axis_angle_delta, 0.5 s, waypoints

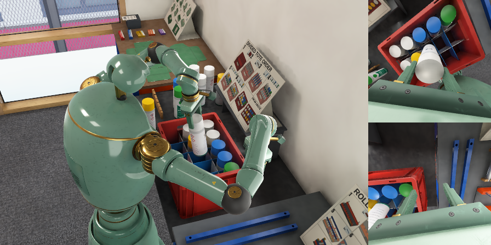R 418 -403 299, -1 1 -100, -20 -98 -1, 66. L 350 -124 380, 15 -6 -99, -89 -43 -11, 63. Base. Camera -332 -957 1264, 46 61 -64, 80 -59 1

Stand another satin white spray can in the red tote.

right position: 0.0 0.0 0.0
left position: 1.6 -0.5 -7.7; rotation: 0.32 0.95 -0.01 5.7; gripper: 5.3
base: 0.0 0.0 0.0
